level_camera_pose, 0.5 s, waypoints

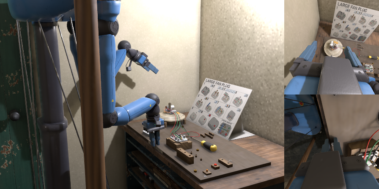R 54 609 1528, 6 100 3, 91 -7 41, 16. L 53 290 1889, 70 64 32, 41 0 -91, 94. Base. Camera 638, 0 23 97, 100 2 0
R513652632506600503591493541016 L513572722570564532541500409094 B500500500

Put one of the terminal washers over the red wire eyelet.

R513653632506600503591493541008 L513573722
